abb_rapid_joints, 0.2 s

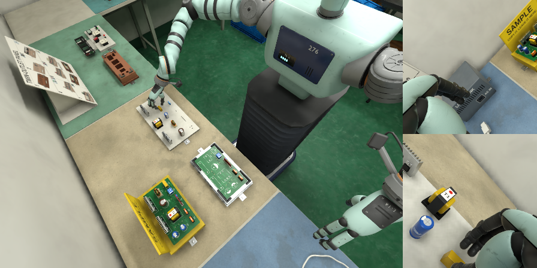R joints 29 77 -43 107 57 -51 64, 489 -375 48, 4 1 -100, 100 0 4, 19, tips 13 24 104, 18 55 105, 3 56 105. L joints 82 105 -57 121 113 -81 66, 442 346 346, 0 0 -100, -100 0 0, 81, tips 13 10 103, 18 -89 104, 3 -90 105. Torso joints 273. Base. Camera 645 225 767, -26 -41 -87, -78 62 -7
T_ROB_R: MoveAbsJ [29.3,77.3,-43.2,106.8,56.6,-51.2,64.4], vmax, fine, tool0;
T_ROB_R: g_MoveTo 18.9;
T_ROB_R: Set_thumb [12.7,23.8,104.4];
T_ROB_R: Set_index [17.9,55.0,105.2];
T_ROB_R: Set_middle [3.2,55.5,104.8];
T_ROB_L: MoveAbsJ [81.8,104.5,-56.7,121.2,112.6,-81.1,66.2], vmax, fine, tool0;
T_ROB_L: g_MoveTo 80.6;
T_ROB_L: Set_thumb [12.7,10.3,103.3];
T_ROB_L: Set_index [17.8,-89.0,104.3];
T_ROB_L: Set_middle [3.5,-89.5,105.3];
Set_torso [273.5];
Set_base [0.0,0.0,0.0];

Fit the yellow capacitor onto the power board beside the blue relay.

T_ROB_R: MoveAbsJ [28.5,75.6,-43.4,105.5,54.1,-50.5,64.5], vmax, fine, tool0;
T_ROB_R: g_MoveTo 11.4;
T_ROB_R: Set_thumb [12.7,28.8,104.4];
T_ROB_R: Set_index [17.9,50.0,105.2];
T_ROB_R: Set_middle [3.2,51.5,104.8];
Set_base [0.0,0.1,0.0];
